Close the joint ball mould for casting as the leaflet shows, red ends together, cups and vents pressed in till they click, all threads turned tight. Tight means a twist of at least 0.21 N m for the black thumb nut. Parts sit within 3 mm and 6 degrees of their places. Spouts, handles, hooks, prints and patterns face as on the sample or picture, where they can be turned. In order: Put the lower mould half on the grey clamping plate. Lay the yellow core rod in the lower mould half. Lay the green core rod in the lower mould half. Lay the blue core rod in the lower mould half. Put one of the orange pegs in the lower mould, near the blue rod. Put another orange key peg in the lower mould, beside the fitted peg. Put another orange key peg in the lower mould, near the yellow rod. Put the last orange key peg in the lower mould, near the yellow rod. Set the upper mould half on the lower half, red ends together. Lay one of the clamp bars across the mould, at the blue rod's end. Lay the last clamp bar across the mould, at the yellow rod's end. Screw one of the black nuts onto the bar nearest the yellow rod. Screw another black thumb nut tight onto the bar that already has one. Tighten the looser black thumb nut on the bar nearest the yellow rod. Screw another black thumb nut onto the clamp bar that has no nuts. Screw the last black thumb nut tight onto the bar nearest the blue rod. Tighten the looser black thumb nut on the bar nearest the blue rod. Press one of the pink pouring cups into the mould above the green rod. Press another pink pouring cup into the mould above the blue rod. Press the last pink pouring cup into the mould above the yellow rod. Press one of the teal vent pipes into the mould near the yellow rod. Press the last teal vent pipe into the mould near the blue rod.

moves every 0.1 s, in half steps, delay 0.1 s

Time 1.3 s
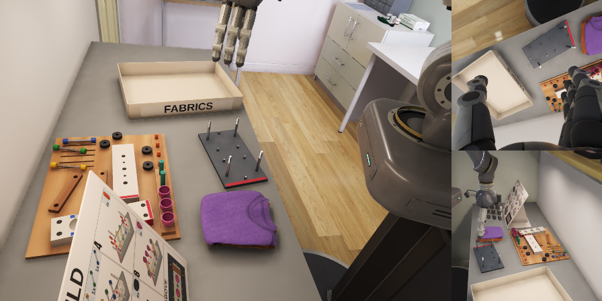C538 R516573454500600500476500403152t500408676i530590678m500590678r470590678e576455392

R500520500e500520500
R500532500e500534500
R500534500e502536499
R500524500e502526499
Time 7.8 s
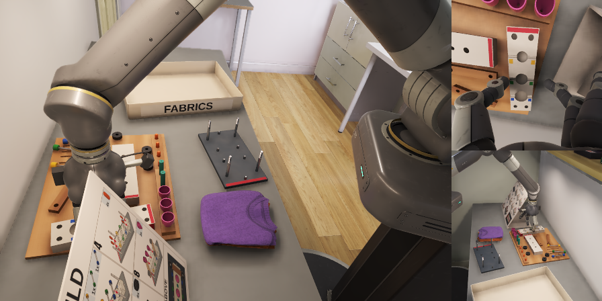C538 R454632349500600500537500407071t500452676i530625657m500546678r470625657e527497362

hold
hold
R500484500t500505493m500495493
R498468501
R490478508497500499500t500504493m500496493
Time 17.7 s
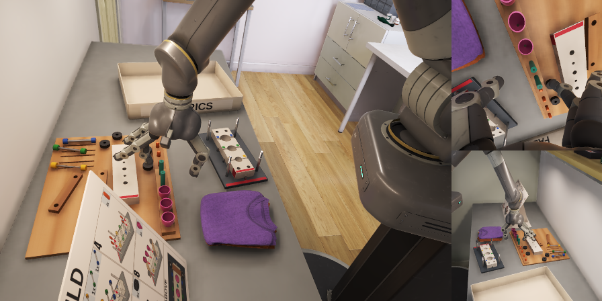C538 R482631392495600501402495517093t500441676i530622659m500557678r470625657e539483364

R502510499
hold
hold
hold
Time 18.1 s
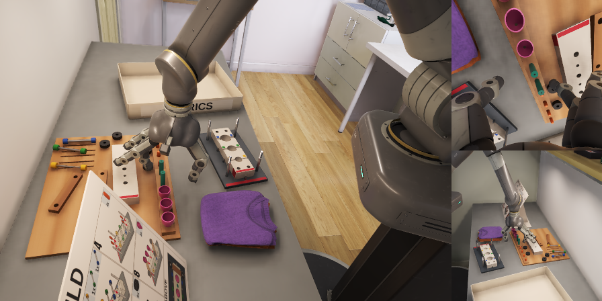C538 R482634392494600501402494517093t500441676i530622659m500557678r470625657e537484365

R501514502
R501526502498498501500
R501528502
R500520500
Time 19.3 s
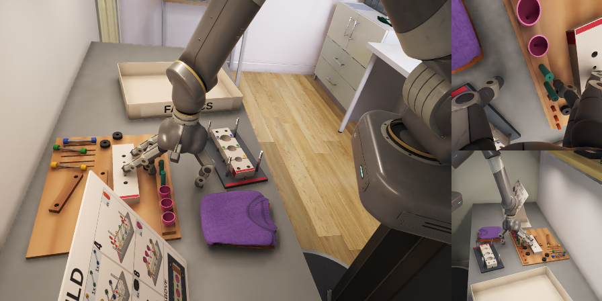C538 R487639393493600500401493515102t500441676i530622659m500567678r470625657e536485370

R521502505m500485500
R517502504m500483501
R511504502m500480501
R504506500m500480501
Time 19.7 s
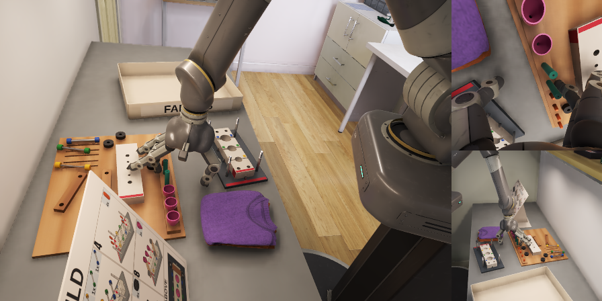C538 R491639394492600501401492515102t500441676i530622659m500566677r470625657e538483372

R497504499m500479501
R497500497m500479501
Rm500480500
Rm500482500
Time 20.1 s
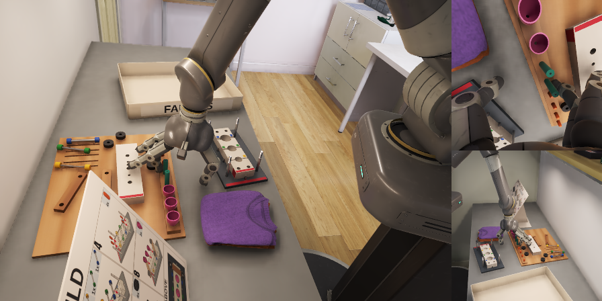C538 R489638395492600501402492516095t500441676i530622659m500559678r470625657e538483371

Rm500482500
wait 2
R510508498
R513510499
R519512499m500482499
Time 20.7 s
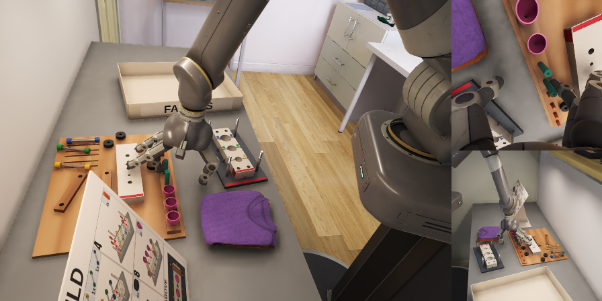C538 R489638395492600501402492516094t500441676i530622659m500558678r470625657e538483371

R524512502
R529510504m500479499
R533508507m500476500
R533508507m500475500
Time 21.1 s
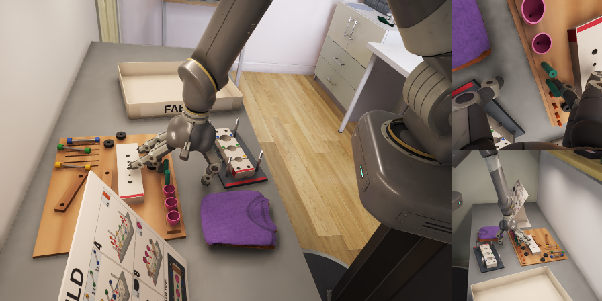C538 R491639395491600501402491515099t500441676i530622659m500563678r470625657e539482372

R527508505m500474499
R523508504m500473499
Rm500472499
R508508499m500471499
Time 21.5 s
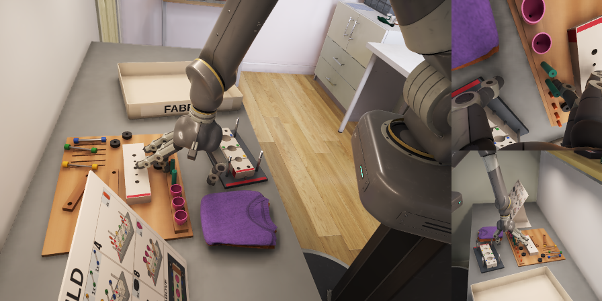C538 R495638396491600501402491515097t500441676i530622659m500562678r470625657e540481374

R497506497m500471499
R492500495m500472498
R489496494m500474498
R495498493m500478498
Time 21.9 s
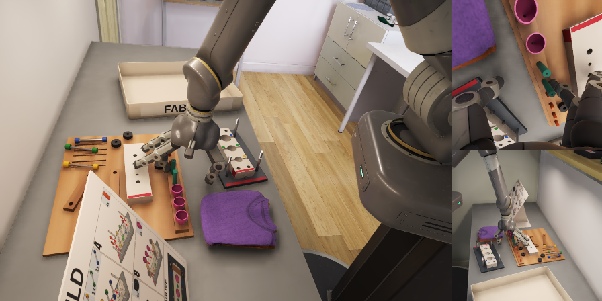C538 R493638396492600501402492516089t500441676i530622659m500554678r470625657e540482373

Rm500483498
Rm500489498
Rm500492499
Rm500495499
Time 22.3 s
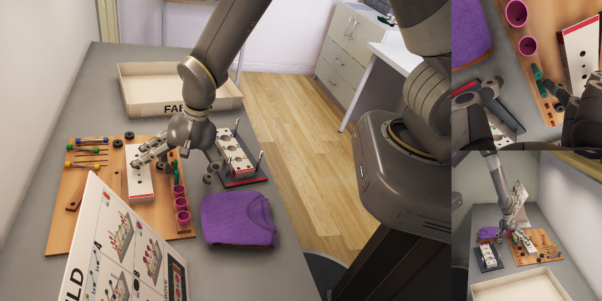C538 R491637395493600501402493516080t500441676i530622659m500544678r470625657e539482371

Rm500498500
Rm500501500
Rm500504500
Rm500506500
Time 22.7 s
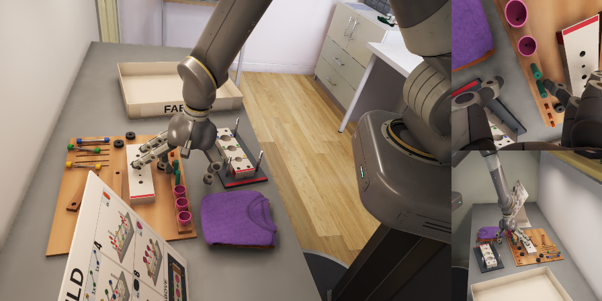C538 R492637395493600500402493516080t500441676i530622659m500544678r470625657e539482371

Rm500508500
R498500501m500509500
Rm500508500
hold
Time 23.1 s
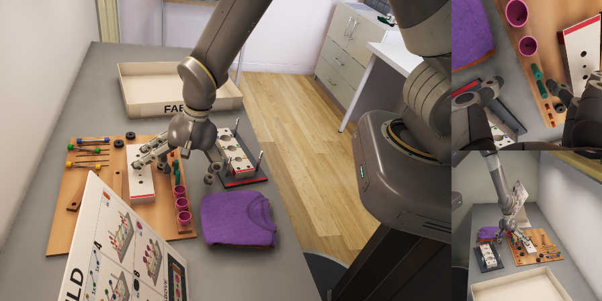C538 R492638395494600500402494516088t500441676i530622659m500551678r470625657e539482371

R497494499t500498500m500505500
R490478497e510492481
R484456497500508500500
R476434498500524500500t500499500
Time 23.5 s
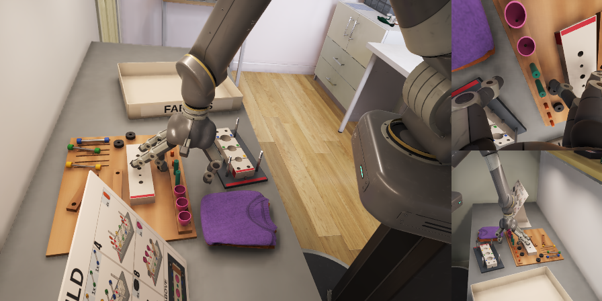C538 R491636395494600500402494516095t500440676i530622659m500558678r470625657e540482369

R468430501500542500500
R460446502500558500500
R454466503501568497500
R451478501501570497500
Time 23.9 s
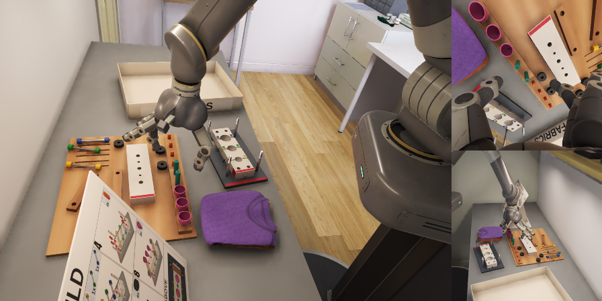C538 R484622395494600502411493545096t500439676i530622659m500559678r470625657e545478361

R449482502500570500500
R449486502500570500500
R448490503500568500500
R445494502500568500500
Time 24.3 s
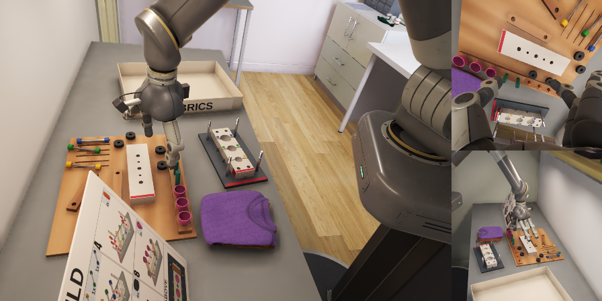C538 R473617395497600505448495585096t500439676i530622659m500559678r470625657e539485351

R445494502500570500500e465554464
R447496501501570502500
R446500499501568502500
R446502504500568500500
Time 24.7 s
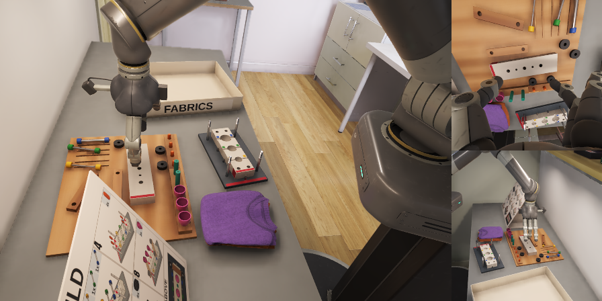C538 R461616395500600505500495600096t500439676i530622659m500559678r470625657e532497343

R446502504498570501500
R448504503499570503500
R448508503501570502500
R446510504501570502500
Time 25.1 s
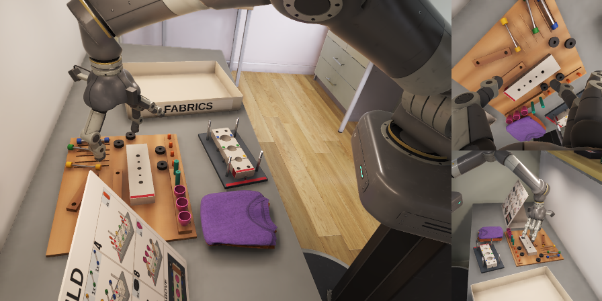C538 R449616396503600504551495586096t500439676i530622659m500559678r470625657e524510342

R446514504499568503500
R448516503499568503500
R448522503499568503500
R449528502498566501500
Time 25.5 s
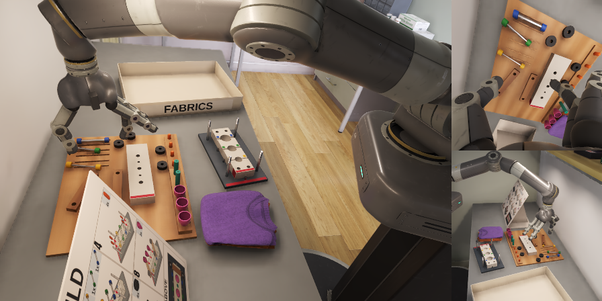C538 R437619396504600503588495547096t500439676i530622659m500559678r470625657e517524346

R458534503498556501500
R469542503501540502500
R479540502501526502500
R489530500
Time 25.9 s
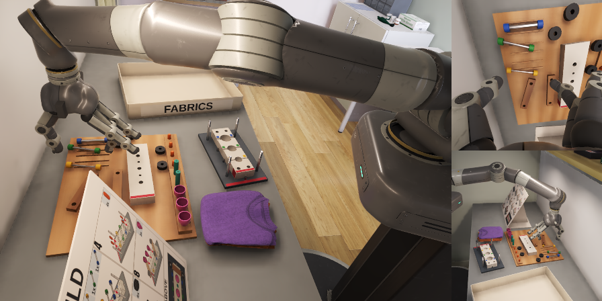C538 R428627397506600500600494506096t500439676i530622659m500559678r470625657e512538354

R498516501499502503500
hold
R500500500
hold
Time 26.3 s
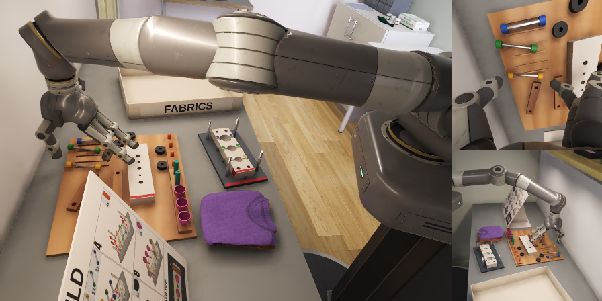C538 R427631396505600500600495501096t500439676i530622659m500559678r470625657e511541356

hold
hold
R501510502503500501500t500501500i500503497m500499500
R503522501t500504500i500502498m500494500r500499501
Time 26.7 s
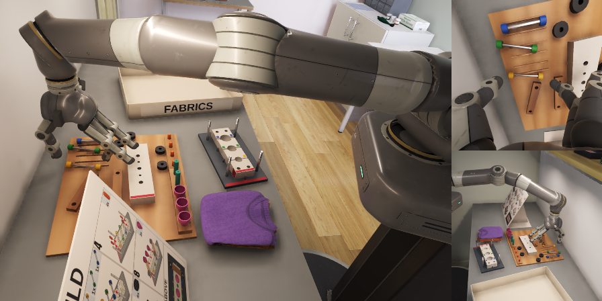C538 R427632397504600500600496501096t500439676i530622659m500559678r470625657e511541356

R502530499t500501500i500503497m500499500r500500499e500520494
R500530500t500506500i500502498m500492500r500498502e497524499
R500524500t500499500i500505496m500502500r500501499
R500514500
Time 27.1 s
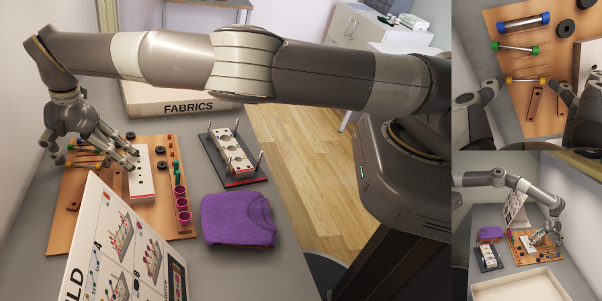C538 R427638397504600501600496501088t500442676i530621660m500554678r470624657e511545355

Rt500498500i500504496
Ri500501499m500502500
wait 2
Rt500505500m500495500
hold
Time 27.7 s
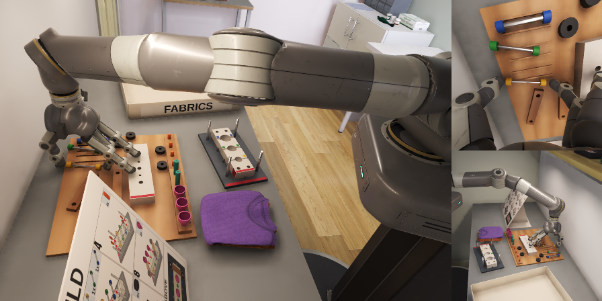C538 R427639397504600501600496501093t500441676i530625657m500557678r470625657e511546355

Rm500495500
Rt500504500m500495500
Rt500504500m500495500
Rt500504500m500495500
Rt500502500r500499501
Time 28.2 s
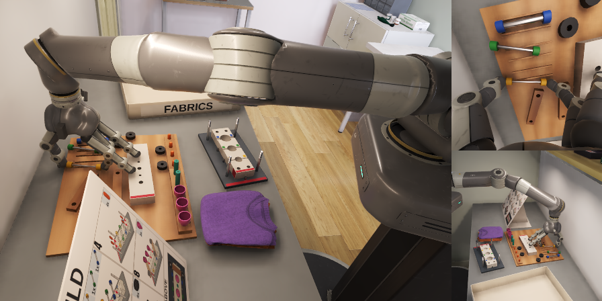C538 R427639397504600501600496501081t500446676i530625657m500551678r470625657e511546355

Rt500506500i500496504m500489499r500495504
Rt500511499i500493506m500482498r500493506
Rt500512499i500493506m500481498r500493506
R500492500t500514499i500492506m500481498r500492506
R500474500i500492506r500492506
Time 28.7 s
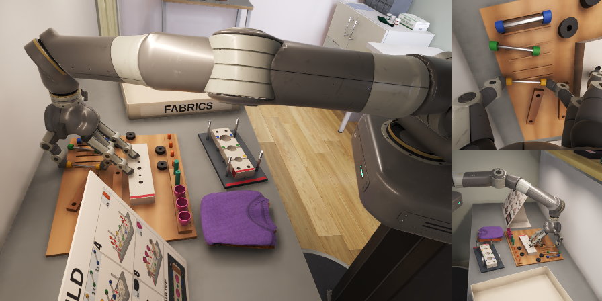C538 R427639397504600501600496501079t500447676i530619662m500549678r470619662e511546355

R511450502500498500500i500492506r500492506
R532428505500496500500i500492505r500492505
R557424508500494500500i500492505r500492505
R580436514500492500500i500492505m500480497r500492505
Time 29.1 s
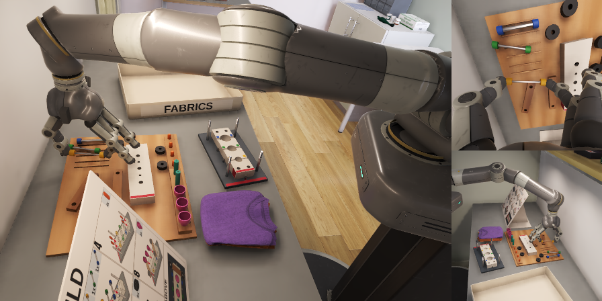C538 R432627397504600501600496503078t500447676i530609669m500549678r470609669e512538351

R596452517499490498500i500492505r500492505
R605466518501490497500i500493504r500492504e537432452
R607476517501490497500e539440457
R609482516500490496500e539442468
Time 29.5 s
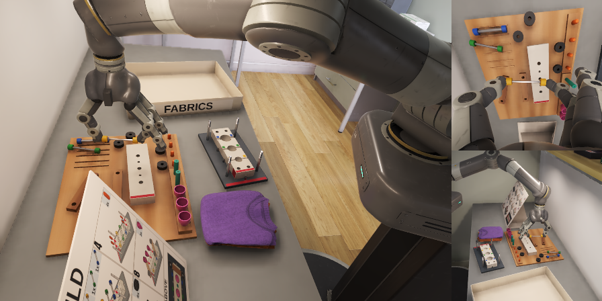C538 R453617401503600501599497510078t500447676i530600674m500549678r470599674e520519339

R610486520500490496500i500498501r500496502e538442477
R610490520499488498500e536446482
R610494518499488498500e536450488
R610498518501490497500
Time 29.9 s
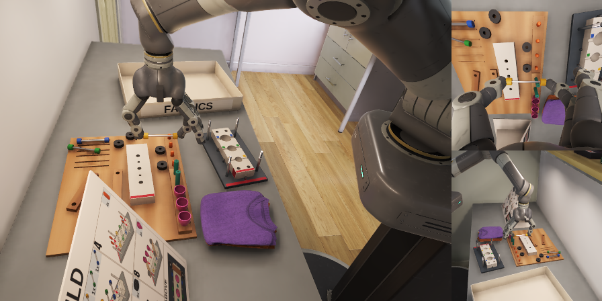C538 R477614405503600501598497519078t500447676i530598675m500549678r470595676e529506333

R610502520501490497500
R610508520501490497500
R608514519501490497500
R607518517499490498500
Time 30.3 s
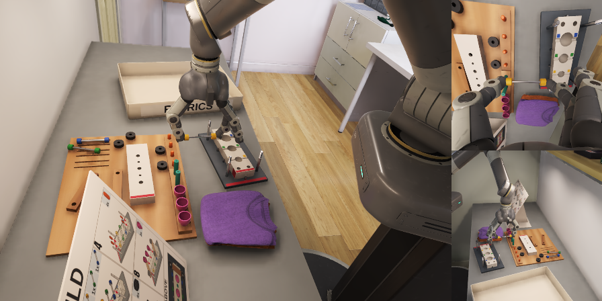C538 R502616409503600502596497527078t500447676i530598675m500549678r470594677e537495333

R603526517499490498500
R594536518501490497500
R573544513501492497500
R543550507
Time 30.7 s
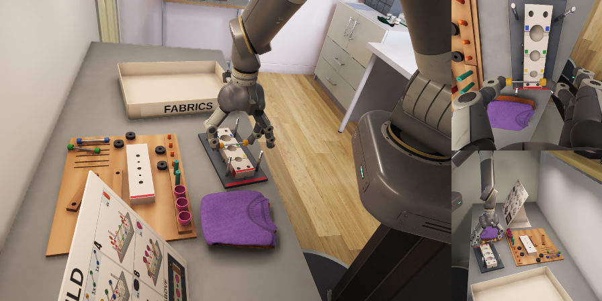C538 R523623413503600502594496535078t500447676i530598675m500549678r470594677e540489338

R519544504
R506532500
R502518499
hold
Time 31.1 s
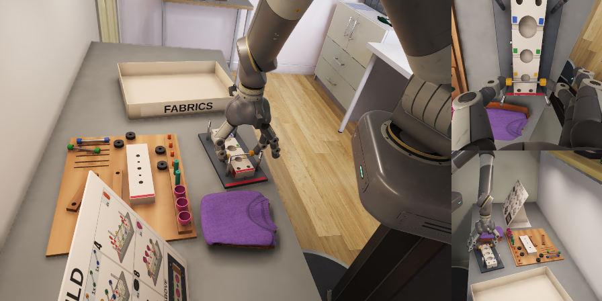C538 R528631413504600502594496535078t500447676i530598675m500549678r470594677e536492343

hold
hold
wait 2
R497508499499498498500
R497516499
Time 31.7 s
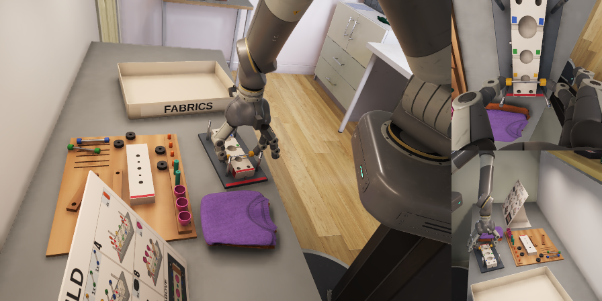C538 R527631413504600502594496535078t500447676i530598675m500549678r470594677e535493343

R497516499
R500510500
hold
hold
